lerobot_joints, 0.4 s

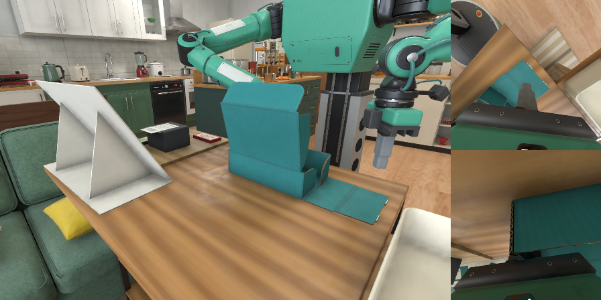R joints 75 15 -119 112 -154 77 -69, 490 6 25, 58 6 -81, -13 99 -2, 13. L joints 92 71 -121 127 72 -67 16, 410 342 96, 0 0 -100, 69 72 0, 0. Torso joints 702. Base. Camera 957 504 303, -58 -74 -35, -78 62 -2
{"right_j1.pos": 75.1, "right_j2.pos": 14.7, "right_j3.pos": -119.2, "right_j4.pos": 111.8, "right_j5.pos": -153.8, "right_j6.pos": 77.1, "right_j7.pos": -69.0, "right_grip.pos": 12, "left_j1.pos": 92.0, "left_j2.pos": 71.0, "left_j3.pos": -120.6, "left_j4.pos": 126.9, "left_j5.pos": 72.0, "left_j6.pos": -66.8, "left_j7.pos": 15.6, "left_grip.pos": 0, "t1.pos": 702.0, "forward.pos": 0.0, "left.pos": 0.0, "turn_left.pos": 0.0}

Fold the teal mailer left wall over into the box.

{"right_j1.pos": 73.7, "right_j2.pos": 14.7, "right_j3.pos": -121.2, "right_j4.pos": 111.1, "right_j5.pos": -158.9, "right_j6.pos": 78.1, "right_j7.pos": -67.1, "right_grip.pos": 12, "left_j1.pos": 90.9, "left_j2.pos": 71.8, "left_j3.pos": -120.4, "left_j4.pos": 125.9, "left_j5.pos": 71.6, "left_j6.pos": -66.5, "left_j7.pos": 20.1, "left_grip.pos": 0, "t1.pos": 702.2, "forward.pos": 0.0, "left.pos": 0.0, "turn_left.pos": 0.0}
